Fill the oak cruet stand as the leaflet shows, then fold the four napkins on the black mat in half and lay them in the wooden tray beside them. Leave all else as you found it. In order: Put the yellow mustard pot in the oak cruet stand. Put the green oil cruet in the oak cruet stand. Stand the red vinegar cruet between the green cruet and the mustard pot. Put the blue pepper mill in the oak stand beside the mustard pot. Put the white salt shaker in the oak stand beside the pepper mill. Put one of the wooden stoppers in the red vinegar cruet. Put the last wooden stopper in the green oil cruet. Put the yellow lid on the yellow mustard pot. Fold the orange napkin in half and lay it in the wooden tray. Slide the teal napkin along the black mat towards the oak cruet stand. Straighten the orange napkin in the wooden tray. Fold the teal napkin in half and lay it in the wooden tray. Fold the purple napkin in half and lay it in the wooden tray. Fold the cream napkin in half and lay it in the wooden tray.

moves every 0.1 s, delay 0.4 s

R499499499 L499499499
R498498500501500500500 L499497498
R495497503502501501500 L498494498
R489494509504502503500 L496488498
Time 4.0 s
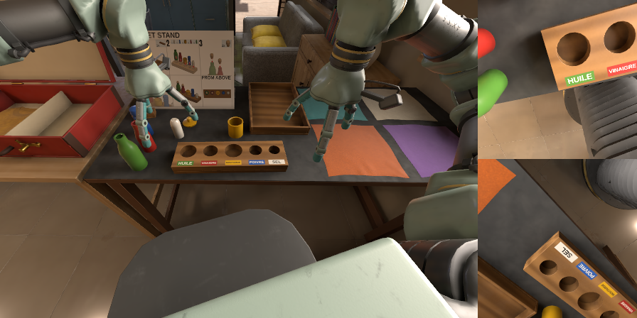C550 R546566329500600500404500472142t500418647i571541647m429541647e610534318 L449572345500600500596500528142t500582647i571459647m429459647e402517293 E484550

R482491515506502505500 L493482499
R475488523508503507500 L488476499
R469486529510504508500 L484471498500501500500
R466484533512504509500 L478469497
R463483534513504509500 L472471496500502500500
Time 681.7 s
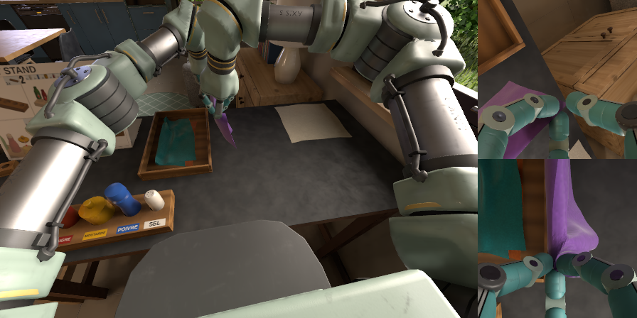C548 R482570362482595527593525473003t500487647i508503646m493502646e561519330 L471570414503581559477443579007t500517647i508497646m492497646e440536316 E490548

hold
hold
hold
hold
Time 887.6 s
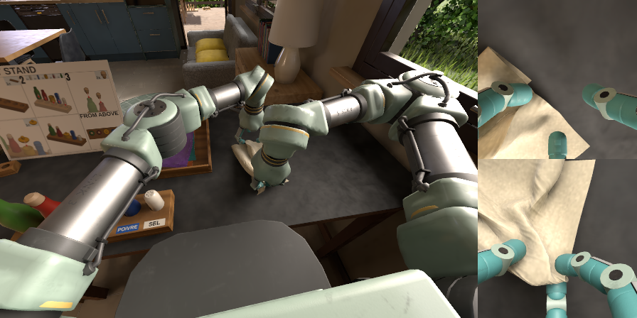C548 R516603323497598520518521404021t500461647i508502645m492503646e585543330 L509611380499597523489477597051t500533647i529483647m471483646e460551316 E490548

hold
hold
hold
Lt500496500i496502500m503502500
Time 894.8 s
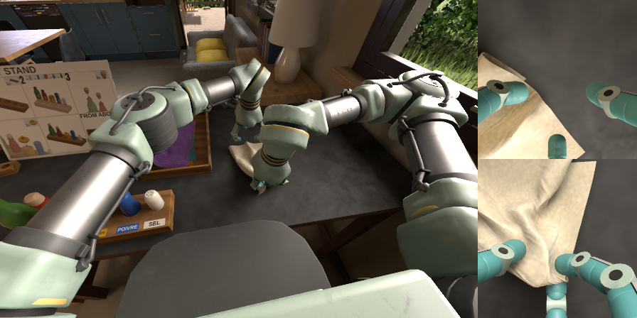C548 R517603323497598520518521404021t500461647i508502645m492503646e585543330 L505606380498597523486477596058t500537647i532481647m468481646e456547316 E490548

L495503494500492500500
L496504495
L497505496500497500500
L498505497
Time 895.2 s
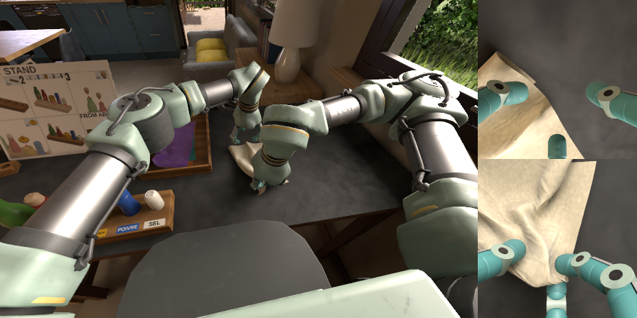C548 R517603323497598520518521404021t500461647i508502645m492503646e585543330 L503607378495597523476477594058t500537647i532481647m468481646e454548317 E490548

L498505498
L499505499
L499505499
L499505499
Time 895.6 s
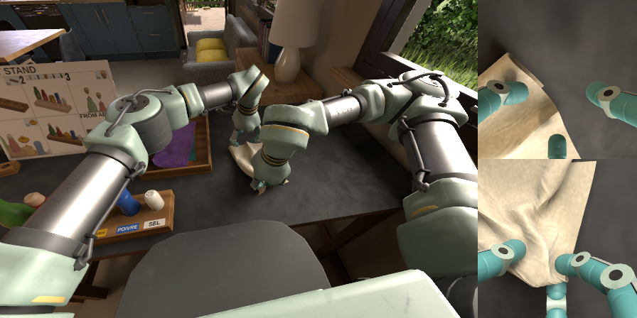C548 R517603323497598520518521404021t500461647i508502645m492503646e585543330 L503609377494597522472477593058t500537647i532481647m468481646e453549317 E490548

L499505499
L499505498
hold
L500502498
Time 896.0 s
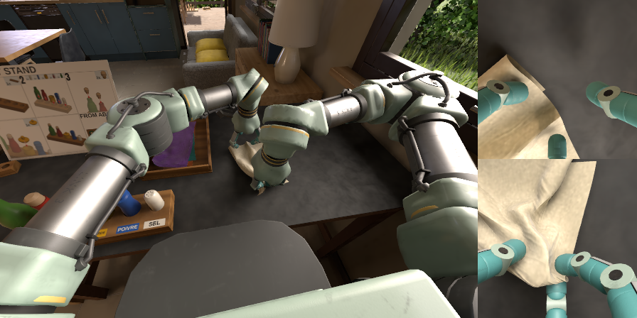C548 R517603323497598520518521404021t500461647i508502645m492503646e585543330 L502611377494597522472477593058t500537647i532481647m468481646e453550317 E490548

hold
hold
hold
Lt500491500i493504500m507504500
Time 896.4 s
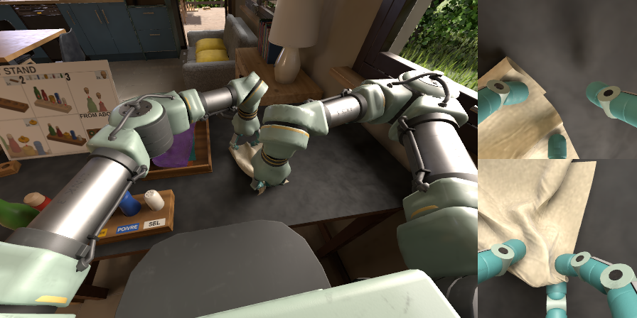C548 R517603323497598520518521404021t500461647i508502645m492503646e585543330 L502613377494597522472477593058t500537647i532482647m468481646e453551317 E490548

Lt500487500i490506500m510506500
Lt500487500i490506500m510506500
Lt500487500i489506500m510506500
Li489505500m510506500
Li490505500m509505500
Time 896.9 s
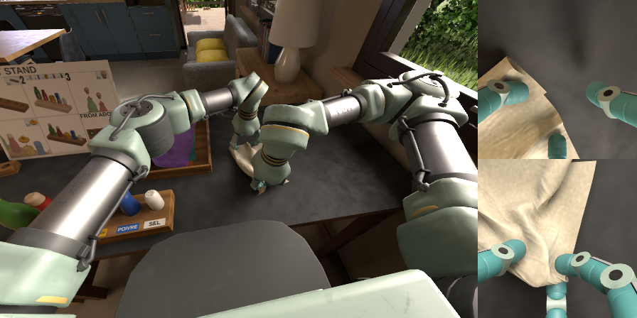C548 R517603323497598520518521404021t500461647i508502645m492503646e585543330 L503613377494597522472477593051t500533647i530483647m471483646e453551317 E490548

Lt500496500i495502500m504503500
Lt500497499i498501499m502501499
Lt500492497i493504496m507504496
Lt500499500i499501500m502501500
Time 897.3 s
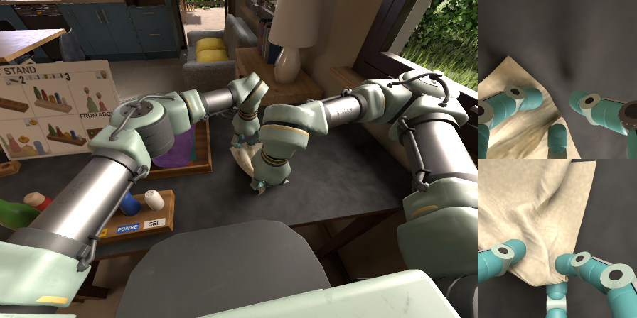C548 R517603323497598520518521404021t500461647i508502645m492503646e585543330 L503613377494597522472477593023t500518647i518490647m483490647e453551317 E490548

L500498498
Lm498499502
L501498497
L501499497t500501500
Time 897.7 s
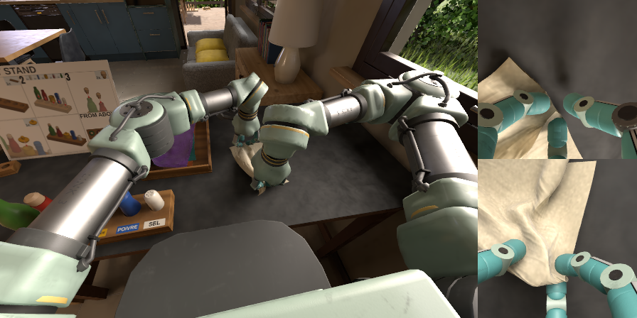C548 R517603323497598520518521404021t500461647i508502645m492503646e585543330 L503613377494597522472477593010t500512645i512493645m488493645e453551317 E490548

L501499497
Re502501500 L501499497e504506500
L501499497
L501499497
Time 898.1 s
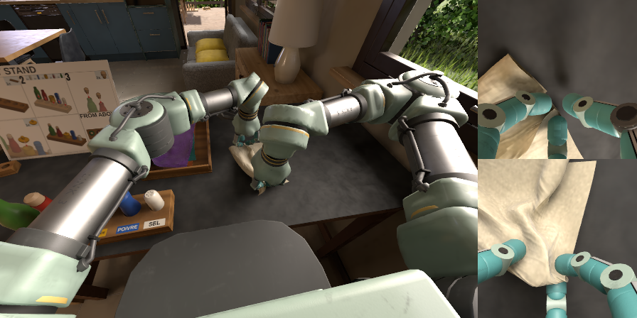C548 R517603323497598520518521404021t500461647i508502645m492503646e585543330 L503613377494597522472477593013t500514647i513493646m487493646e453551317 E490548

L501499497
L501499497
L501499497
L501499497
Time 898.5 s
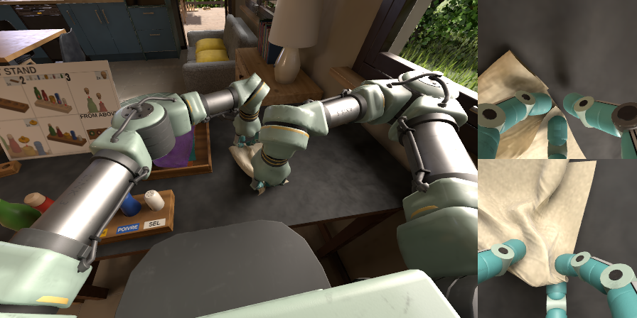C548 R517603323497598520518521404021t500461647i508502645m492503646e585543330 L504614376494597522472477593013t500515647i513493646m487493646e454553317 E490548

L501499497
L501499497
L501498498
L501498498
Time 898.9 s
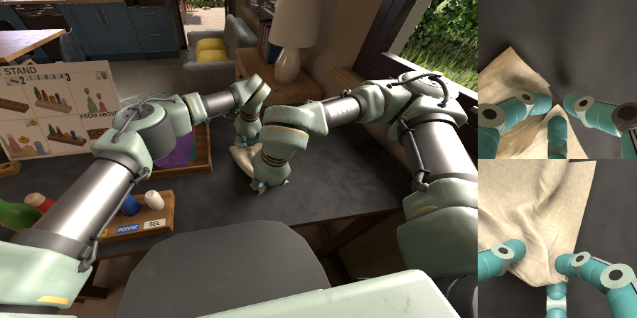C548 R517604323497598520518521404021t500461647i508502645m492503646e585544330 L504614376494597522472477593013t500515647i513493646m487493646e454553317 E490548

hold
hold
hold
hold
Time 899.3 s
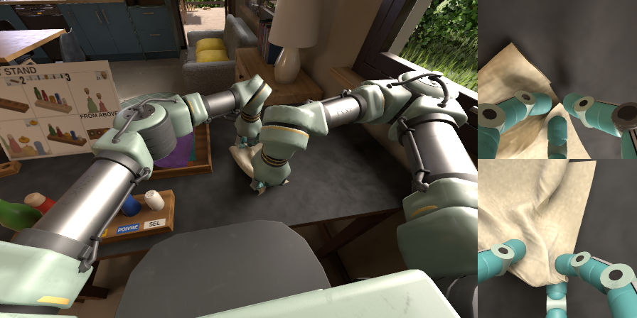C548 R517604323497598520518521404021t500461647i508502645m492503646e585544330 L505614375494597522472477593013t500515647i513493646m487493646e454553317 E490548

hold
hold
L500498499
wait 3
Li494503499m506503499
hold
Li494503499m506504499
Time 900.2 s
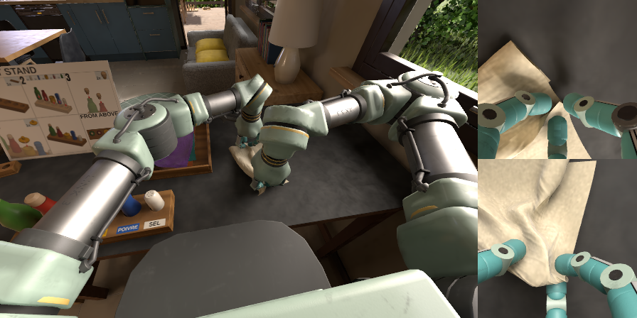C548 R517604323497598520518521404021t500461647i508502645m492503646e585543330 L505614375494597522472477593013t500515647i513493646m487493646e455553317 E490548

Li494503498m505503498
hold
hold
hold
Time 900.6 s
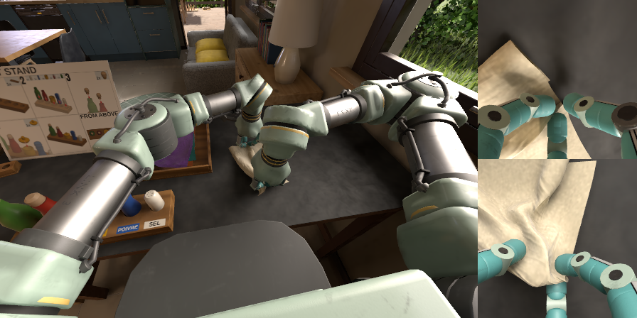C548 R517604323497598520518521404021t500461647i508502645m492503646e585543330 L505614375494597522472477593007t500515647i508495646m492496646e455553317 E490548

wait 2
L499497498
hold
L499495498
L499493499
L500491499501501499500
L500490499501502499500
L500490498
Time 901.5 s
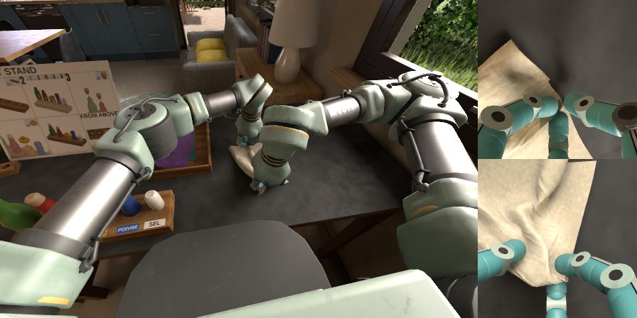C548 R517604323497598520518521404021t500461647i508502645m492503646e585543330 L505613375494597522472477593006t500515647i508496646m492496646e455552317 E490548

L499490498501502500500
L500489498501502500500
L500489499501502500500
L500489499501502500500
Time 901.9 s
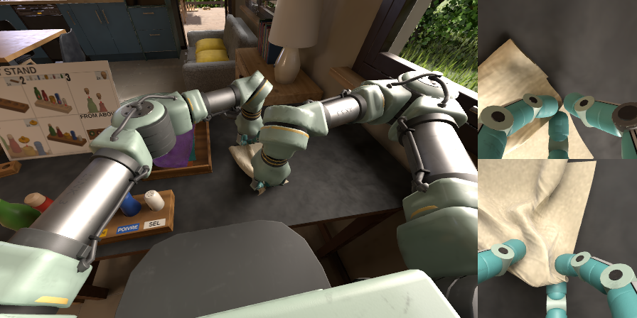C548 R516604323497598520518521404021t500461647i508502645m492503646e585543330 L505611375495597523473476593006t500515647i508496646m492497646e454551317 E490548

L500490499501502500500
L500490499501502500500
L500490499501502500500
L499490498
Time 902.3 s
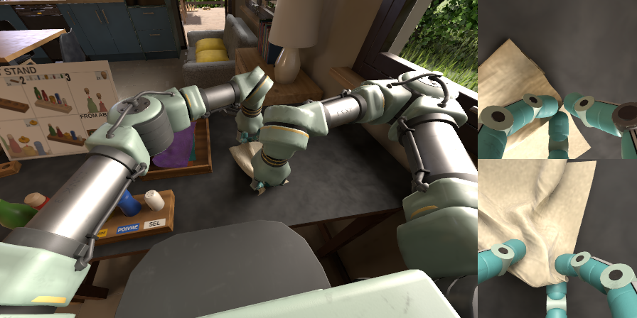C548 R517604323497598520518521404021t500461647i508502645m492503646e585543330 L506608376495597524475475594006t500515647i508496646m492497646e453549317 E490548

L499491498501501500500
L499493498501501500500
L500495499
L499496499
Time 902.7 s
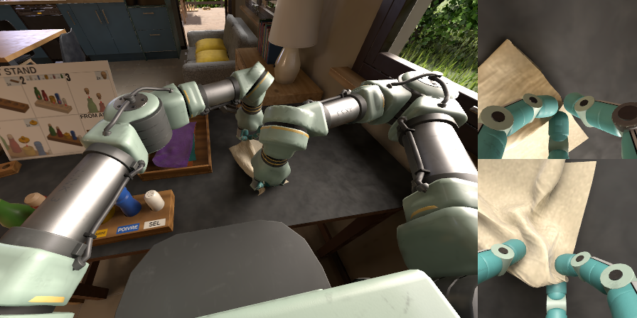C548 R517604323497598520518521404021t500461647i508502645m492503646e585543330 L506605376496597525477475594006t500515647i508496646m492497646e453547317 E490548

hold
hold
hold
R499497499 L499497499
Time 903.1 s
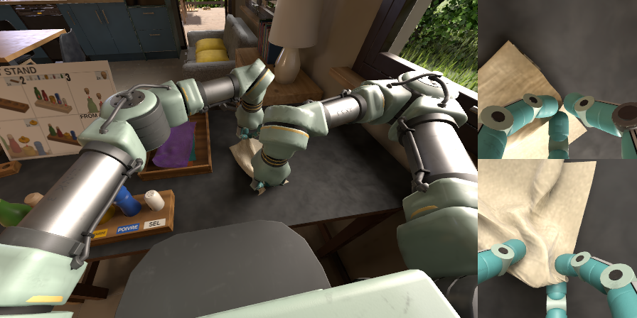C548 R517604323497598520518521404021t500461647i508502645m492503646e585543330 L506604376496596526478474594006t500515647i508496646m492497646e453546317 E490548

R499496499 L499496499
R499493499500500501500 L499493499501500499500
R499490499 L499490500
R499488500 L499487500501501499500
R499486500 L499485501501501500500
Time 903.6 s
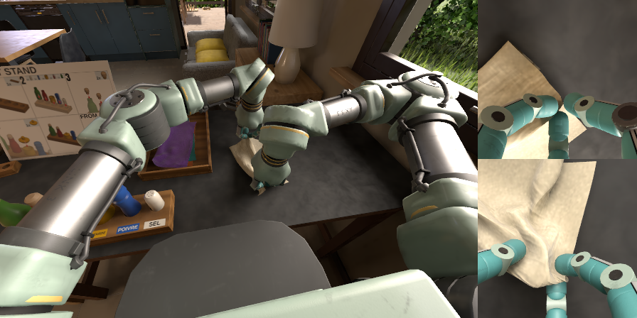C548 R517603323497598520518521404021t500461647i508502645m492503646e585543330 L506603376496596526478474594006t500515647i508496646m492497646e452546317 E490548

R498485501 L499485501
R498484500 L499485501501500500500
R498484500500500501500 L499484501502501500500
R499484500 L498484500
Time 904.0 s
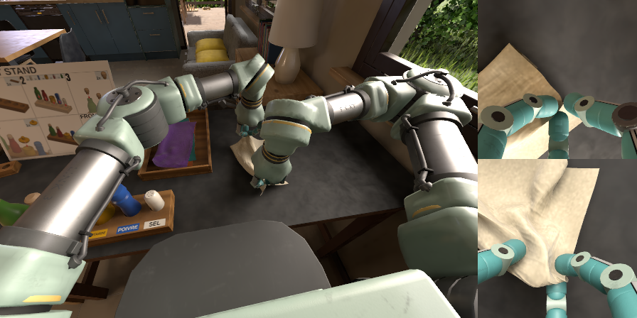C548 R516600323496598520518521404021t500461647i508502645m492503646e585542330 L506600376497596527478473594006t500515647i508496646m492497646e452544317 E490548

R499484500 L498484500
R498484501 L498484501501500499500
R497484501 L497484502502500499500
R497484502500500501500 L497484503
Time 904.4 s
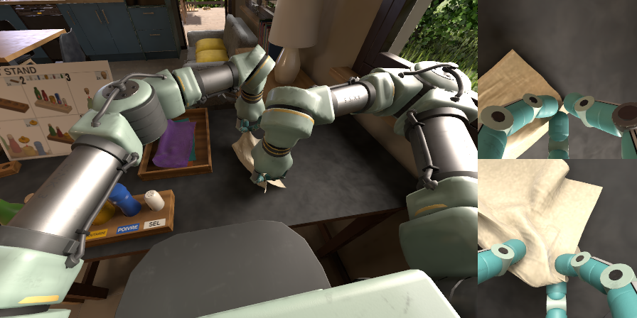C548 R516595323495598520517521404021t500461647i508502645m492503646e586539329 L506595377497596529479471593006t500515647i508496646m492497646e452541316 E490548

R496483503 L496484503502501500500
R495483504501500501500 L495483504502501499500
R495483505501500501500 L495483504503501499500
R494484505501500502500 L494483505503501499500
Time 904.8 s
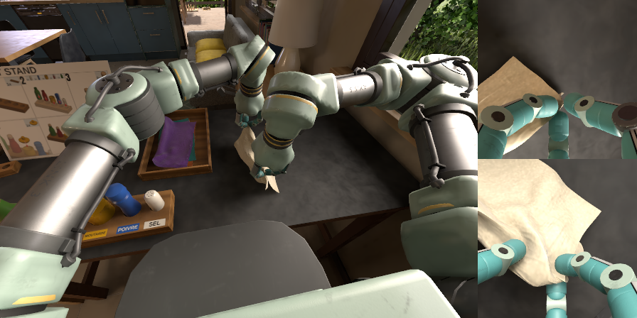C548 R515591324495598520517521404021t500461647i508502645m492503646e586536329 L505591378498595530479470593006t500515647i508496646m492497646e452538316 E490548

R494484505 L494483505503501499500
R494484505501500502500 L494483505
R494483505 L494483505503501499500
R494483505501500501500 L494483505
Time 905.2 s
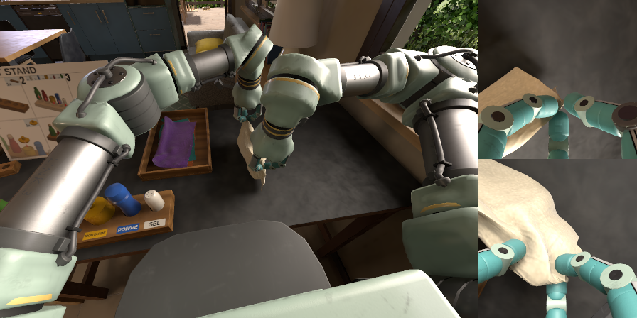C548 R514586326494598521517522404021t500461647i508502645m492503646e586533328 L504586380499595532480468593006t500515647i508496646m492497646e450536316 E490548

R494483505501500502500 L494483505503501499500
R494483505 L494483506
R495485504501500502500 L494484505503500500500
R495486504 L495486504503500500500
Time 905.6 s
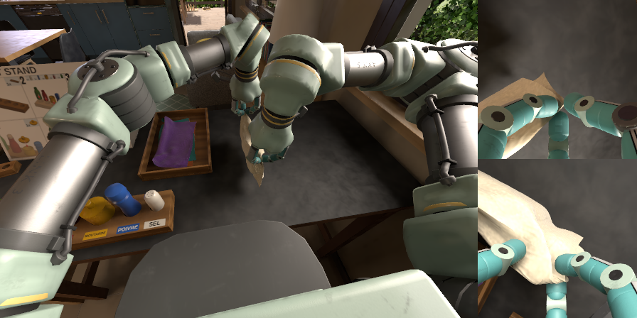C548 R512581328492597521516522404021t500461647i508502645m492503646e585530328 L502581382500594535480466592006t500515647i508496646m492497646e449533315 E490548

R496489502 L496489503
R497492501 L497492502
R498495500
L499497499
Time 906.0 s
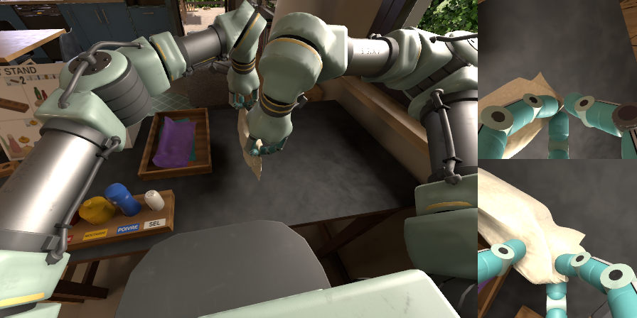C548 R511576330490597522516524404021t500461647i508502645m492503646e585528327 L501576384500593538481463591006t500515647i508496646m492497646e449530315 E490548

R499498499
hold
hold
hold
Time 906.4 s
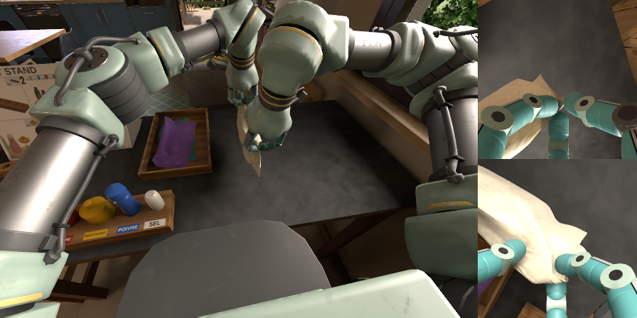C548 R510574331490597522516524404021t500461647i508502645m492503646e585527327 L500574385500592538481462591006t500515647i508496646m492497646e449530315 E490548

hold
hold
hold
hold
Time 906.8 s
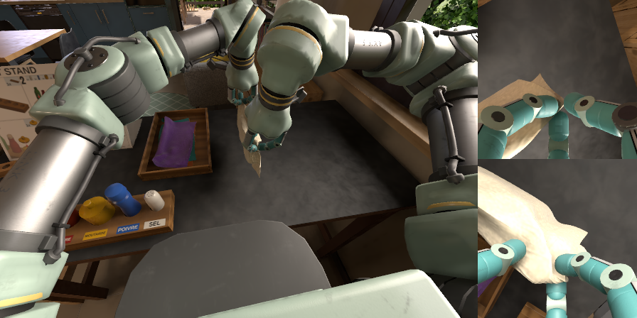C548 R510574331490597522516524404021t500461647i508502645m492503646e585527327 L500574385500592538481462591006t500515647i508496646m492497646e449530315 E490548

hold
hold
hold
R498498500 L497498499
R496498502501500500500 L496498501501500499500
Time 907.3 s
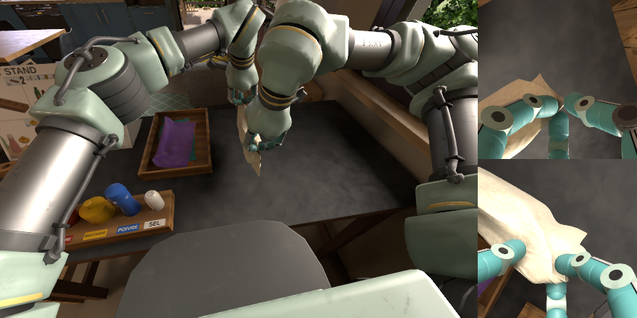C548 R510574331490597522516524404021t500461647i508502645m492503646e585527327 L500574385500592538481462591006t500515647i508496646m492497646e449530315 E490548

R493498505 L493497504502500499500
R490497508502500501500 L490497507503500499500
R487496511 L486497511504500499500
R484496514502501501500 L484497514504500498500
R482496515503501501500 L482496516505500498500
R481496517 L480495517505500498500
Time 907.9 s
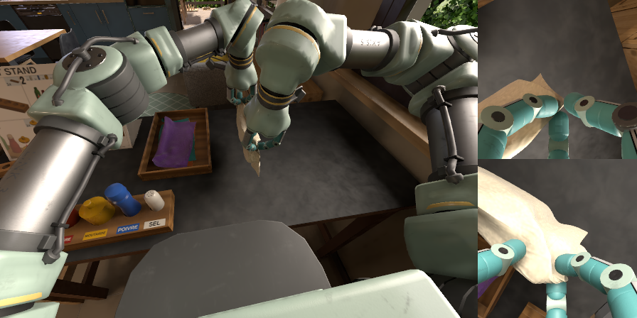C548 R509574332489597523516524404021t500461647i508502645m492503646e583526328 L499574386501592540480461590006t500515647i508496646m492497646e447530315 E490548

R481495517503500501500 L480495517506500498500
R481495517503500501500 L480495517506499498500
R481496517503500502500 L480496517506499498500
R480496517503500502500 L480496517505499498500
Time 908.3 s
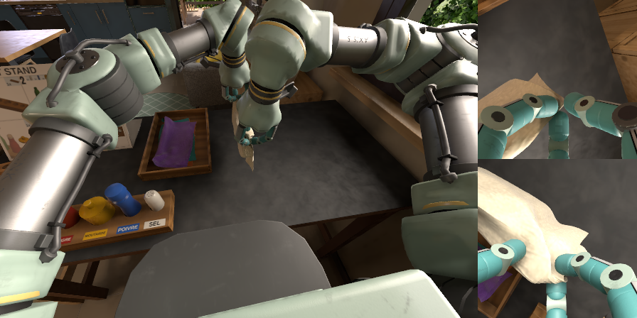C548 R504573337489596525515527405021t500461647i508502645m492503646e579526329 L494573391502590544480458588006t500515647i508496646m492497646e444531315 E490548

R480497517 L480497517505499499500
R480498517502500501500 L480498517505499499500
R481499517502500501500 L480499517505499499500
R481499518503500501500 L481499516505500499500
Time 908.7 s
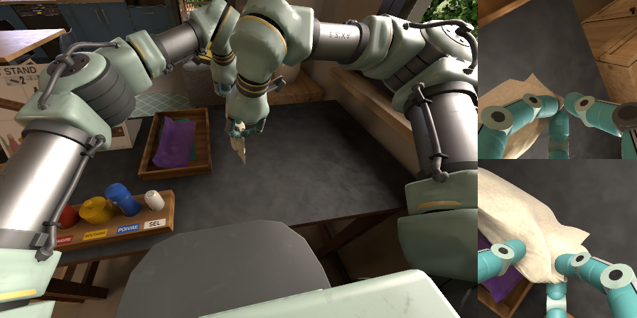C548 R498572343487595528514530406021t500461647i508502645m492503646e574525330 L488572397504587549478453585006t500516647i508496646m492497646e440532315 E490548

R481499518 L481498516505500499500
R481498517502500501500 L481499516505499500500
R481499517502500501500 L480499517505499500500
R482499516 L481499516504499500500
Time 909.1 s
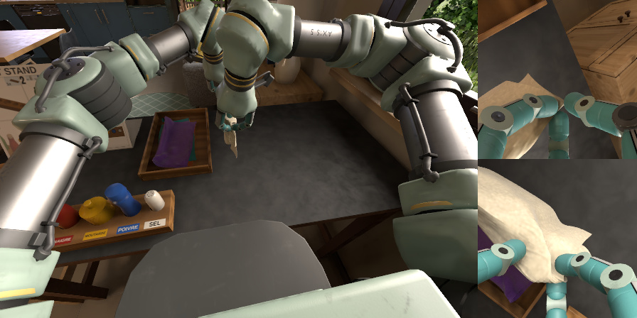C548 R492572349486594530514532406021t500461647i508502645m492503646e569526331 L482572404504584553477449583006t500516647i508496646m492497646e438534315 E490548

R484499515502500501500 L483499514504499499500
R486498512 L486499511
R489498508502500501500 L490499507503500500500
R493498505 L493498504502500500500
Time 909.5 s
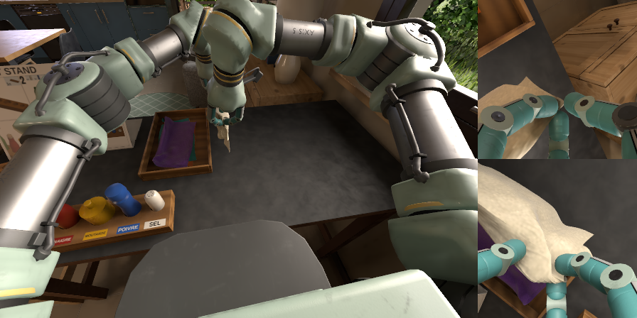C548 R486572355485594532514534407021t500461647i508502645m492503646e563526332 L476572410504582558476445580006t500516647i508496646m492497646e438536316 E490548

R496499502 L496498502
hold
hold
hold
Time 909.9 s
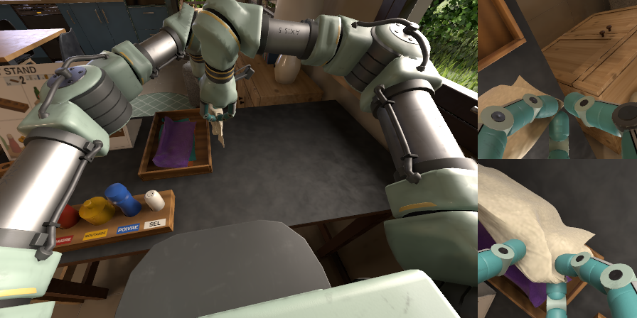C548 R482572359484593533513535407021t500461647i508502645m492503646e560526333 L472572414505580560475442578006t500515647i508496646m492497646e438537316 E490548

R500498499
hold
hold
hold
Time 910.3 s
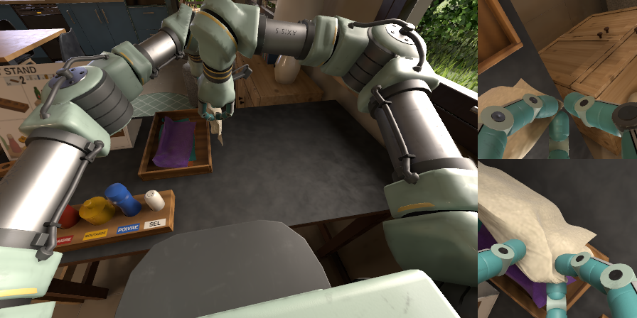C548 R481572359484593534513536408021t500461647i508502645m492503646e560526333 L471572415504579561475442578006t500515647i508496646m492497646e438537316 E490548

L500499497
hold
L500499497
hold
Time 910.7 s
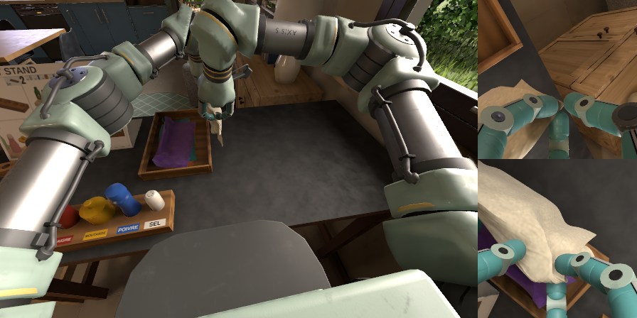C548 R481572360484593534513536408021t500461647i508502645m492503646e560526333 L471572415504579561475442578006t500515647i508496646m492497646e438537316 E490548

hold
hold
hold
hold
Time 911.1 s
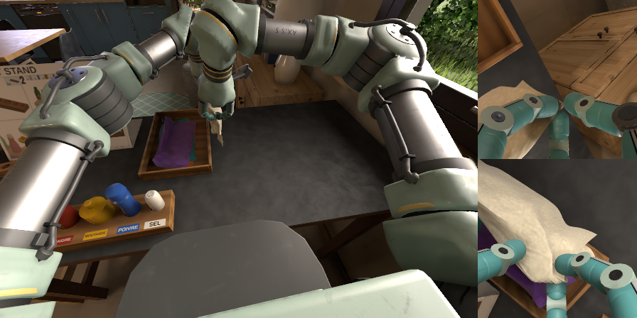C548 R481572360484593534513536408021t500461647i508502645m492503646e560526333 L471572414504579561475442578006t500515647i508496646m492497646e438537316 E490548

hold
hold
hold
hold
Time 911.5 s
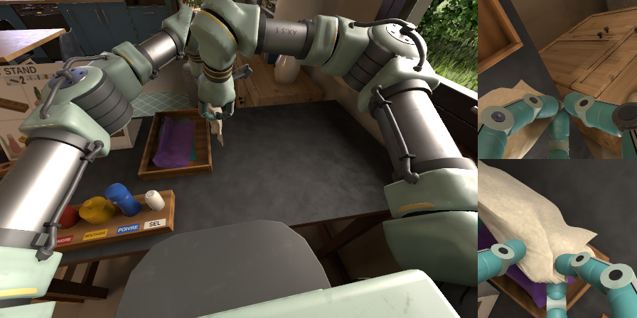C548 R481572360484593534513536408021t500461647i508502645m492503646e560526333 L471572414504579561475442578006t500515647i508496646m492497646e438537316 E490548

hold
hold
hold
hold
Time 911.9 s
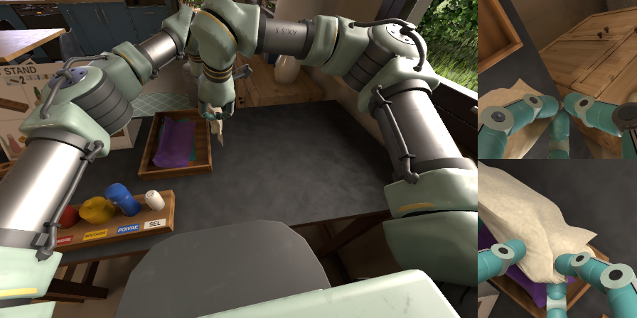C548 R481572360484593534513536408021t500461647i508502645m492503646e560526333 L471572414504579561475442578006t500515647i508496646m492497646e438537316 E490548

hold
hold
hold
hold
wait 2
